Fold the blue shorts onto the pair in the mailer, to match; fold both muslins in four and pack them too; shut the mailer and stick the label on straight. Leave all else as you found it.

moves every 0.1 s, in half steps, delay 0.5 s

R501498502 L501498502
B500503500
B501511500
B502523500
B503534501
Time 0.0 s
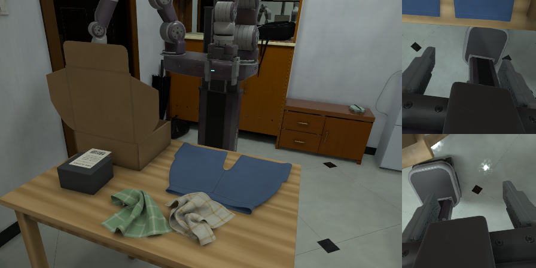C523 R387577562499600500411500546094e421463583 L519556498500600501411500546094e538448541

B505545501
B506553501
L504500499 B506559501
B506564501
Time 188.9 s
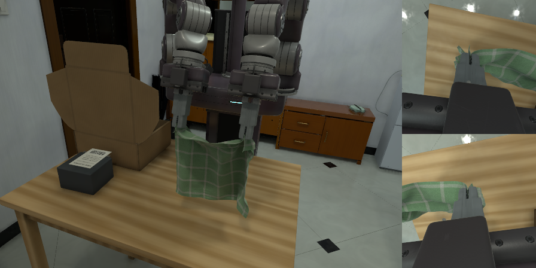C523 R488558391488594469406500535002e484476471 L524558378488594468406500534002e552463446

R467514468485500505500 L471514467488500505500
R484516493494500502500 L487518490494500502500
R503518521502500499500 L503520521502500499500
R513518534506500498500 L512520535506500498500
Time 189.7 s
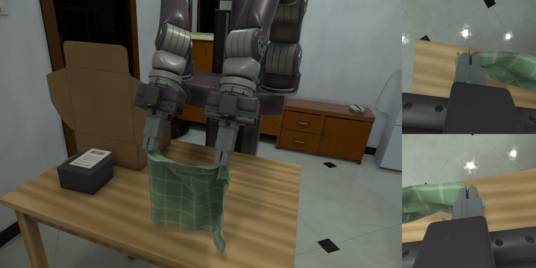C523 R476566377483588455406500535002e481482465 L512565364483588455406500535002e546470438

R514516541509500498500 L515518539507500496500
R515514542510502497500 L515516542509500498500
R514516541510502497500 L514514541510500497500
R513516539510500497500 L513516539510500497500
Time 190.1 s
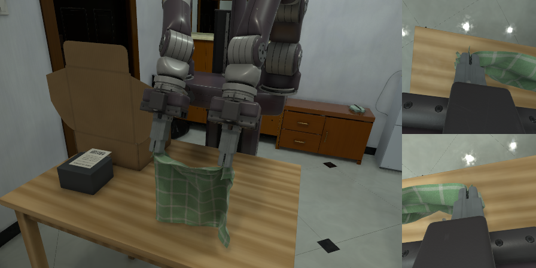C523 R479571385486591460406500535002e482482467 L515571372485591460406500535002e546470439

R514516541510500497500 L515518539510500497500
R515516539507500496500 L515516539509500495500
R514516541507500496500 L515516542509500495500
R515516542510500497500 L514518544509500498500
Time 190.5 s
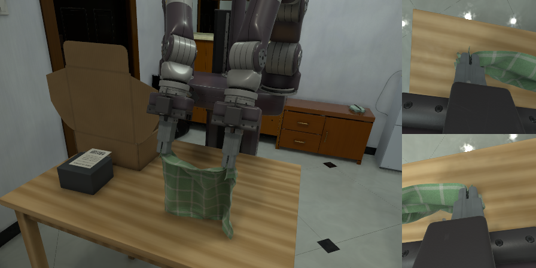C523 R481574392487593465406500535002e483481469 L518574379487593465406500535002e547470441

R516520547510500497500 L515520545509500498500
R516522547510500497500 L517522544510500497500
R517522544509500495500 L518522545510500497500
R515522545509500495500 L516522547509500498500
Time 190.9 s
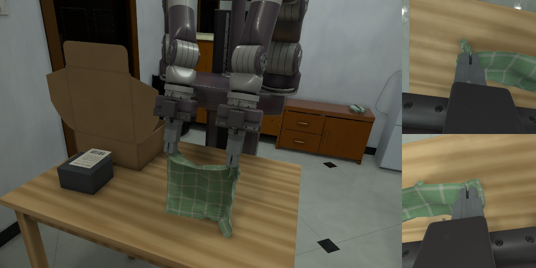C523 R484578400489595472406500535002e483480471 L521578387490595472406500535002e547469442

R516522547509500498500 L515520545507500496500
R518520545509500498500 L515522545509500495500
R515522545510500497500 L516522547510500497500
R515524545510500497500 L517522544510500497500
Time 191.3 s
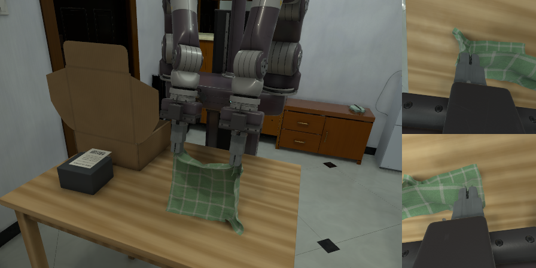C523 R488583411492597479406500535002e484480473 L525583397492598479406500535002e547469443

R515522542509500495500 L514522541509500498500
R514522541509500495500e504508505 L514524541509502498500
R514522541509500498500e504512505 L515524542509500495500e497508497
R515522542509500498500 L515522542509500495500e491508492
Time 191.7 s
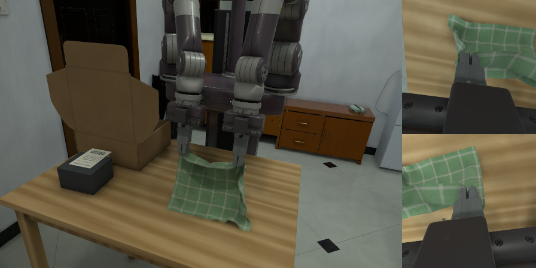C523 R492588420494599485406500535002e486480474 L528588406495599485406500534002e547470443

R515520539509500495500 L514522541510500497500e491508489
R514524541509500495500 L515524539509500498500e492510491
R514522538507500496500 L514522538509500498500e495512494
R508512525506500498500 L508512525
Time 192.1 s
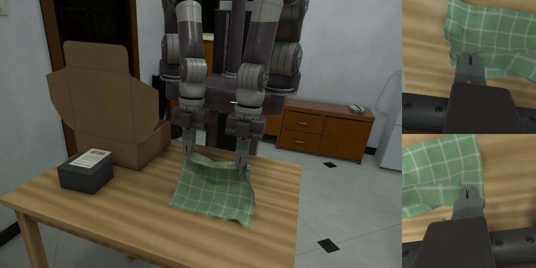C523 R495594429497600492406500535002e487482475 L531594415497600492406500535002e546472443

L503502510
R500498503
hold
hold
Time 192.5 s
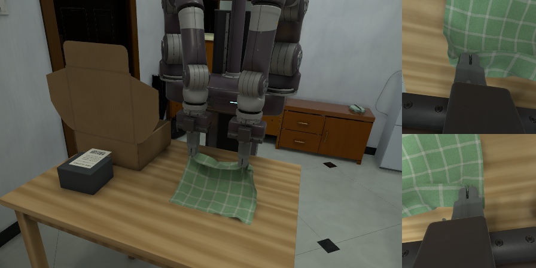C523 R498599437499600498406500535002e488484475 L535599423499600498406500535002e544475441

hold
R500506487 L498506489
R496512474 L495512475
R497514469 L495514470
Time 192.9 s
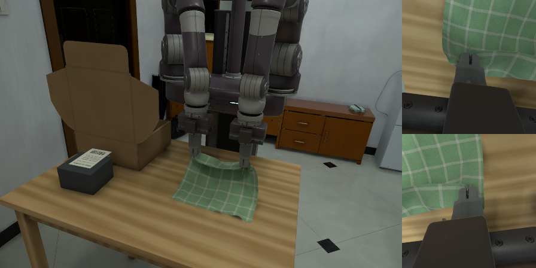C523 R499600439500600500406500535002e488484475 L535600425500600500406500535002e544475441

R497514469 L494514468
R494518471 L492518470
R489522472 L491522474
R488524474 L491524474
R488524474 L489522472
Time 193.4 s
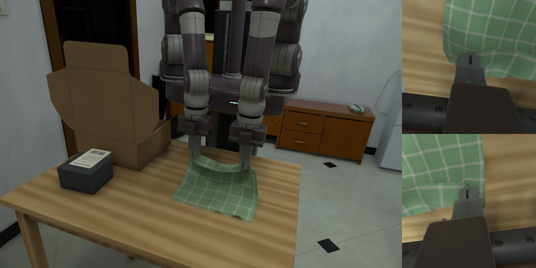C523 R498602435500600500406500535002e488487471 L535602422500600500406500535002e544478437

R491522474 L489522472
R491524474 L491524474
R490526477 L492524478
R492526481 L492526481
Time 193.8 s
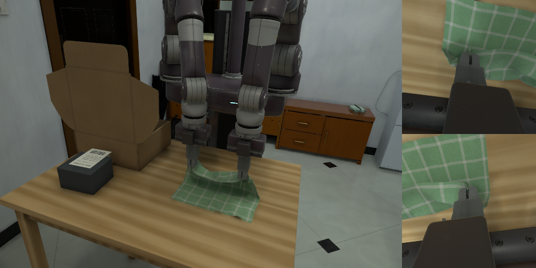C523 R497606429500600501406500535002e488492465 L533606415500600501406499535002e542483432

R493526482 L491528484
R494528484 L493528485
R494528484 L494526484
R493526485 L494524484
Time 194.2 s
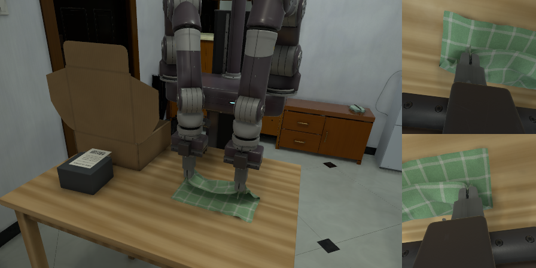C523 R494612423500600501406500535002e487497460 L531612409500600501406499535002e540489427

R495514491 L495514491
hold
L500498503
hold
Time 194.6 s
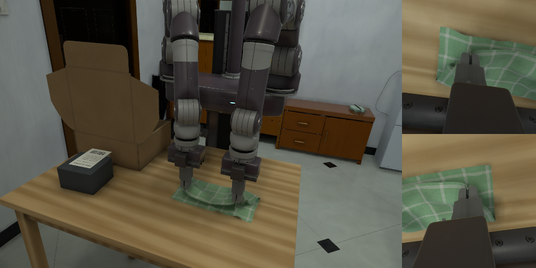C523 R493618418500600501406500535002e487504456 L529618405500600500406500535002e538495423

hold
hold
hold
R490498506500500500528 L511498498499500498528
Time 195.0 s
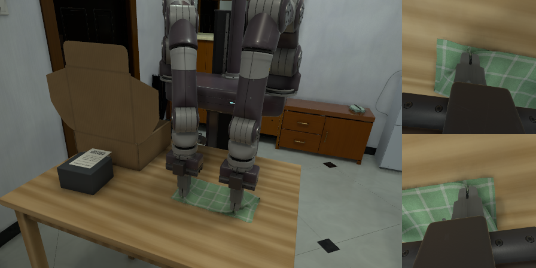C523 R492621416500600500406500535002e486505454 L528621403500600500406500535002e538497422

R478498511500500500540 L523498493499500498540
R474498512500500500540 L526498491500500500540
R475498511 L525498492500500500518
R484500509 L517498496
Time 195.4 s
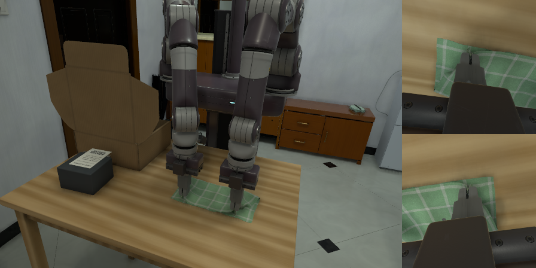C523 R492621417500600500406500535002e486505454 L528621403500600500406499535002e538497422

R494496505 L507494499
R502476506 L505476506
R509454508 L508454509
R513442512 L512442511
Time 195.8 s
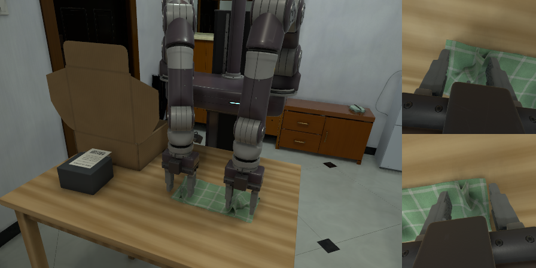C523 R488621418500600500406500535060e483504455 L533621401500600500406500535060e542497421

R512446514 L512446511
R507466508 L508466509
hold
hold
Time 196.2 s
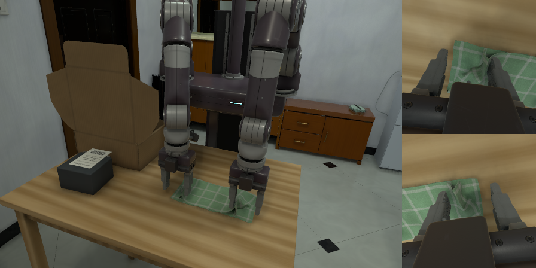C523 R487618419500600500406500535060e483500457 L535618401500600500406500534060e543493423

hold
hold
hold
R501498504
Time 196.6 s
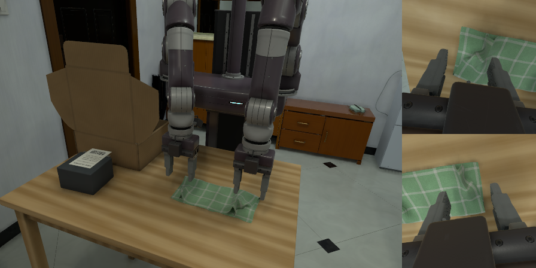C523 R489609421500600500406500535060e484495461 L537609403500600500406500535060e546486426

L498498501
hold
hold
L500498503
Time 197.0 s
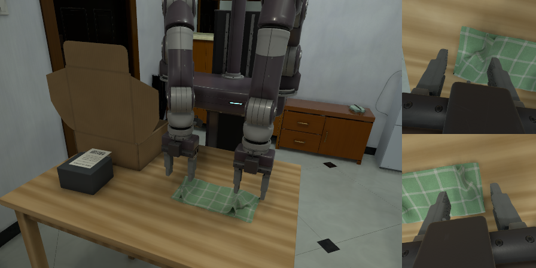C523 R489609421500600500406500535060e484495460 L537609403500600500406500535060e546486426

hold
R498502501500500500485 L498500501500500500485
R494508500 L497506497
R492512499499500498485 L495512494500500500470
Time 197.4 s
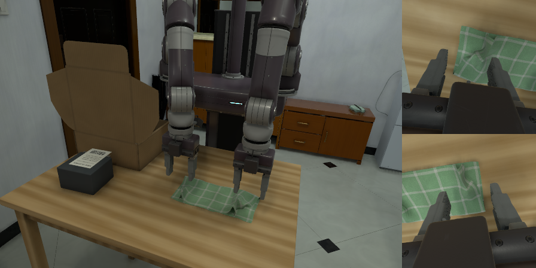C523 R489609421500600500406500535060e484495461 L537609403500600500406500535060e546486426

R489514499 L493514492
R490516501500500500485 L493514495500500500485
R490516501 L495514494
R490514498498500501485 L495512494498500501485
R490514498 L495512494
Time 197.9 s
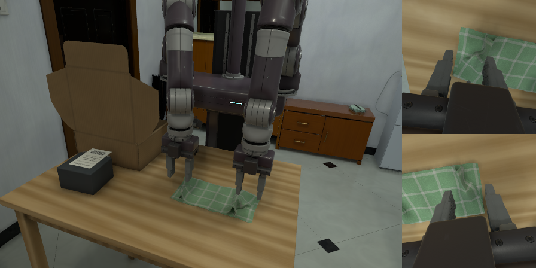C523 R488611421500600500406500535030e483496460 L536610402500600500406500535030e545488425

R494516500 L495514497
R500520500 L494518500
R503522500 L494520502
R506522500 L495520504
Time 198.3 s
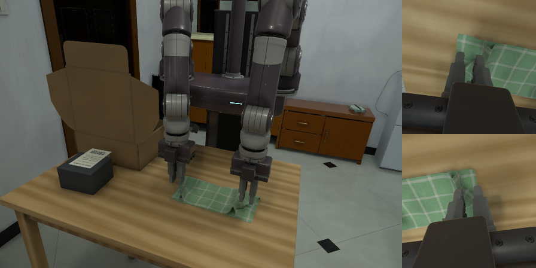C523 R486614420500600500406500535001e483498458 L535613401500600500406500535000e544490423

R508518501 L492518507
R513514497 L485514507
R516510494 L482512510
R517510496 L481510511
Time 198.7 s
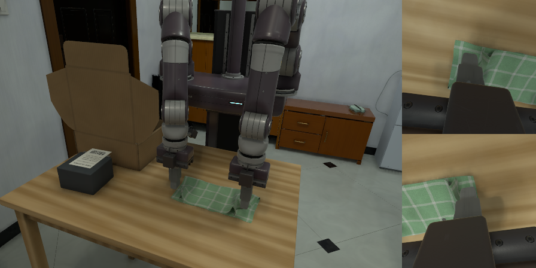C523 R485619419500600500406500535000e482502456 L534618400500600500406500535000e542495421

R515508495 L484510509
R511510498 L487512506
R509510498 L488514505
R509510498 L491514505
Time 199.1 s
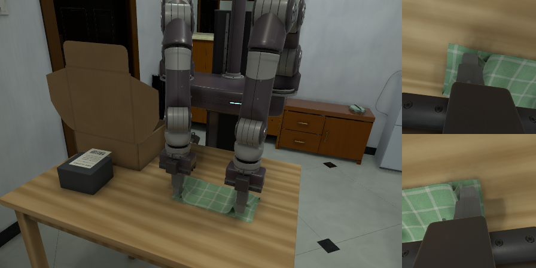C523 R488622419500600500406500535000e484506454 L531622401500600500406500534000e540498421

R503508500 L497510503
R495502504e495508507 L507504499e499504496
R491500505 L513500497
R490500506 L516498497
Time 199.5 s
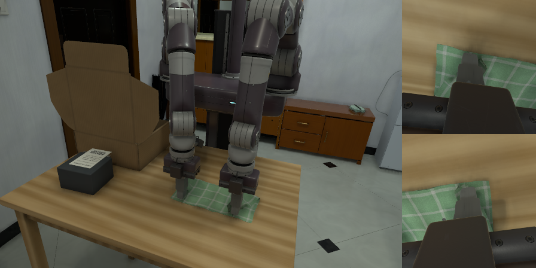C523 R491625418500600500406500535000e486508453 L528624402500600500406500535000e537501421

R490500506 L517498496
R488500505 L517500496
R488500505 L516500497
R490500506 L516498497
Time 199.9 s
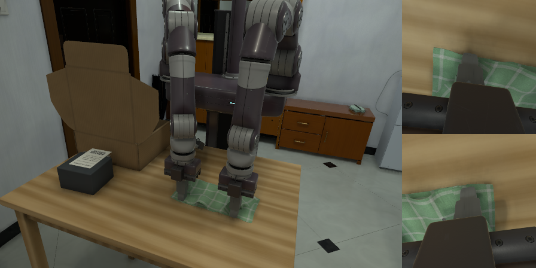C523 R490626418500600500406500535000e485509454 L529626402500600500406500535000e537502420

R490500506 L516498497
R488500505 L516500494
R488500505 L516500494
R490500506 L515500495
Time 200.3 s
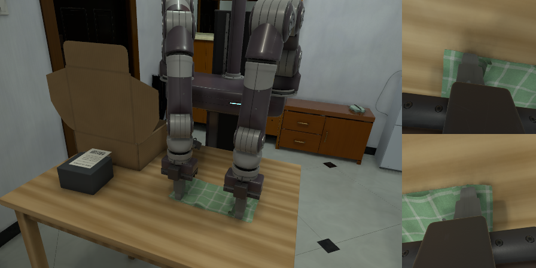C523 R488626418500600500406500535000e484509454 L532626400499600500406500535000e540502418

R492500507 L511500498
R494500505
hold
hold
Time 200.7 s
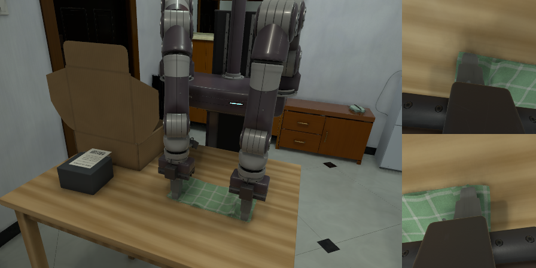C523 R486626419500600500406500535000e482509454 L536626399499600500406499535000e543502417

L501500502
R501484502 L501484502
R501456502 L501454502
R521436503500500500520 L517432504
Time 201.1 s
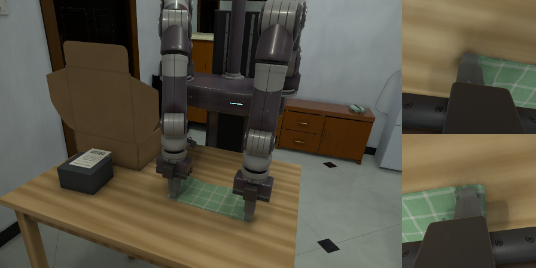C523 R484626420500600500406500535000e482509455 L537626399499600500406500535000e544502417

R557432511 L546426508
R585434516500500500524 L569428509
R594438517 L576430511502500499500
R595438516502500499520 L577428510
R594436517502500499500 L576428511
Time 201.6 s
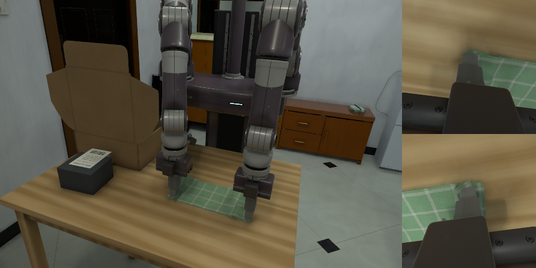C523 R485620420500600500406500535001e483502457 L538620398499600500406500534000e546495420

R573450514 L559444510
R536474508 L529472506
hold
hold
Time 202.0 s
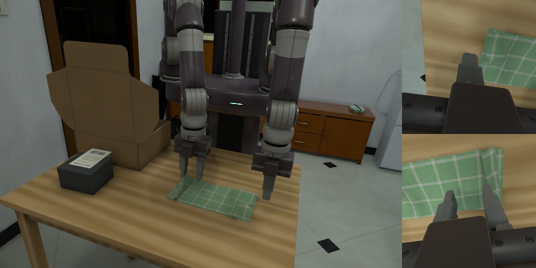C523 R500608422500600499406500535040e490495462 L550607400499600499406499535000e555484425

hold
hold
R499528498
R498556494
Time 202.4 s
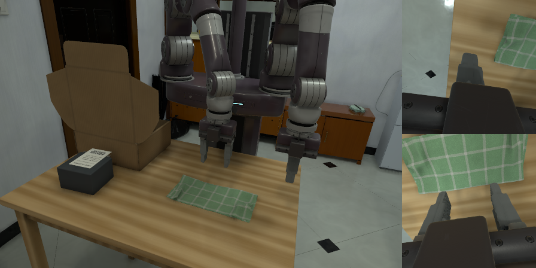C523 R515599425500600500406500535060e496489467 L562596402499600500406499535000e563476431

R496570493
R496570493500502500503
R496568493
R498564494
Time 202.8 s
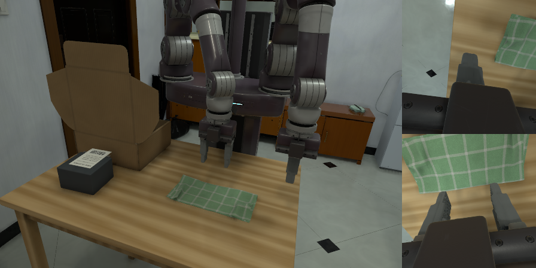C523 R515599424500600500406500535060e497491466 L562596402500600500406500535000e563476431

R497546497497500500500
R498526501
R498516501
R498514501
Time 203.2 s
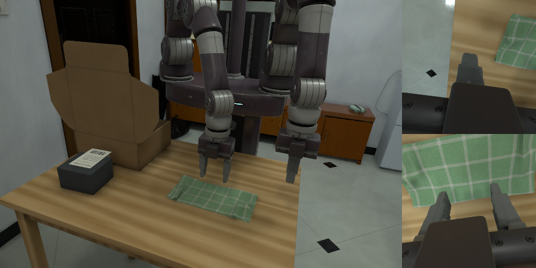C523 R514614422500600501407500536063e499502459 L562596402500600500406500535000e563476431

R498514501
R500514503
R500510503
R500502503500500500497
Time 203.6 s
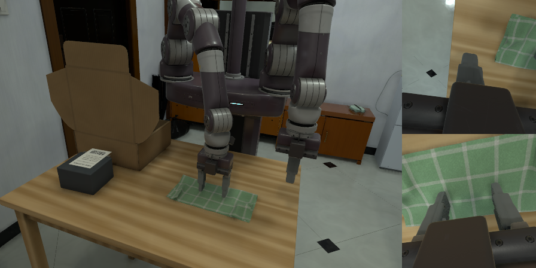C523 R514623421500600500407500536063e500507457 L562596402500600500406500535000e563476431

hold
hold
hold
hold
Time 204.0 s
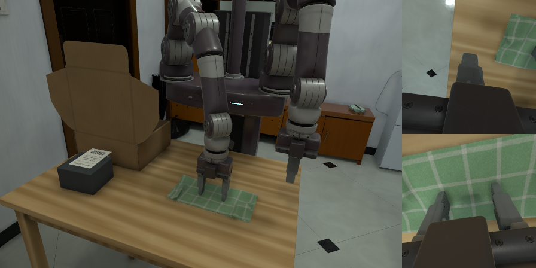C523 R514626421500600500407500536063e500510456 L562596402500600500406500535000e563476431

R497502503500500500496
hold
hold
hold
R498502504501500502494
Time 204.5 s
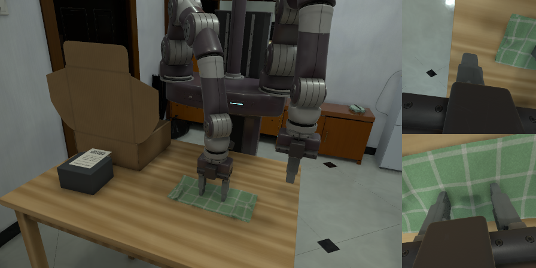C523 R514626421500600500407500536060e500510456 L562596402500600500406500535000e563476431

hold
hold
hold
R498502504500500500495
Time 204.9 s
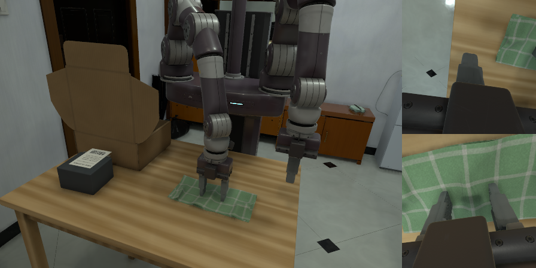C523 R514626421500600500407501536056e500510456 L562596402500600500406500535000e563476431

hold
hold
hold
R497502505500500500495
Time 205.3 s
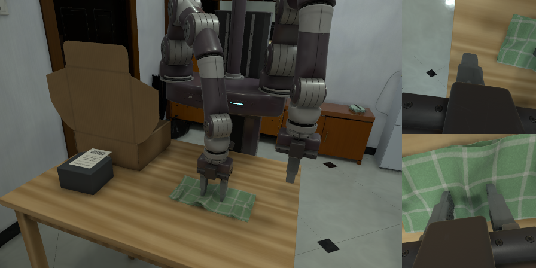C523 R514626421500600500407500536050e500510456 L562596402500600500406500535000e563476431

hold
hold
R498502504
R498502504501500502495
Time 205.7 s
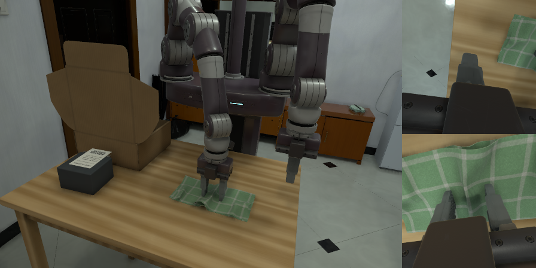C523 R514626421500600500407500536045e500510456 L562596402500600500406500535000e563476431

hold
hold
hold
R498502504500500500494
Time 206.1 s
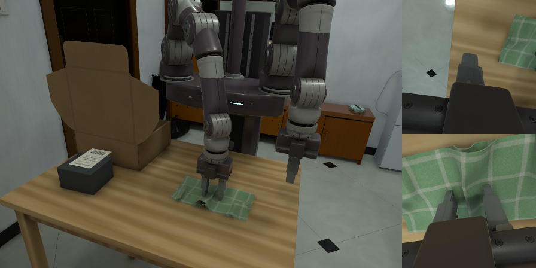C523 R514626421501600499407501536040e500510456 L562596402500600500406500535000e563476431

hold
hold
hold
R497502505501500502495
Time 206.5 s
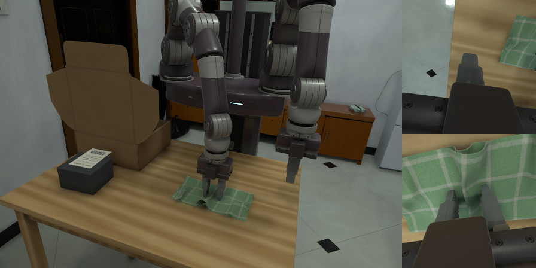C523 R514626421500600500407500536035e500510456 L562596402500600500406500535000e563476431

hold
hold
hold
R498502504500500500495
hold
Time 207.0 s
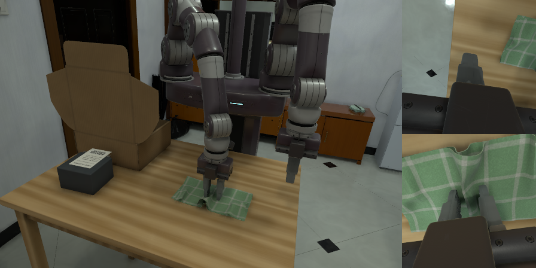C523 R514626421500600500407500536025e500510456 L562596402500600500406500535000e563476431

hold
hold
R498502504500500500494
hold
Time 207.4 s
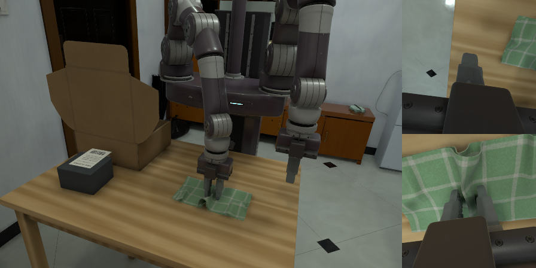C523 R514626421500600500407500536020e500510456 L562596402500600500406500535000e563476431

hold
hold
R497502505501500502495
hold
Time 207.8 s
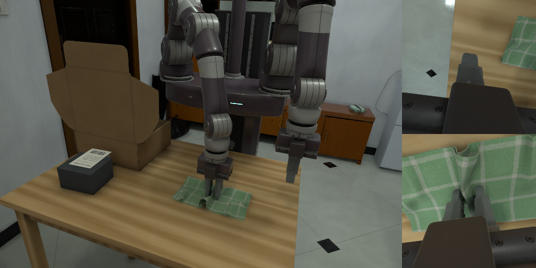C523 R514626421500600499407500536014e500510456 L562596402500600500406500535000e563476431

hold
hold
R498502504500500500497
hold
R498502504500500500505
